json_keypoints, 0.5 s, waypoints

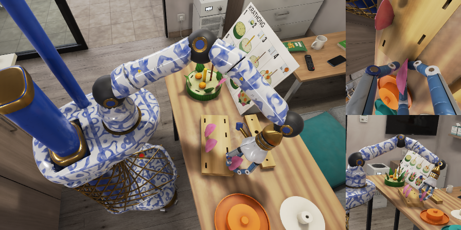R 341 -373 58, -46 9 -88, 75 -50 -44, 19, tips 0 -18 147, 15 9 147, -15 9 147. Base. Camera 55 -512 795, 23 49 -84, 88 -48 -4
{"arm": {"points": [396.2, -384.1, 164.3, 326.6, -363.4, 66.8, 356.0, -383.0, 49.6], "thumb": [0.0, -17.7, 146.7], "index": [15.4, 8.9, 146.6], "middle": [-15.2, 8.5, 146.8]}, "base": [0.0, 0.0, 0.000]}

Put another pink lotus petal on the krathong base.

{"arm": {"points": [396.2, -384.4, 164.4, 333.8, -368.5, 62.7, 348.7, -378.5, 53.9], "thumb": [0.0, -9.9, 146.8], "index": [7.3, 4.5, 146.8], "middle": [-7.6, 4.0, 146.9]}, "base": [0.3, 0.3, 0.000]}
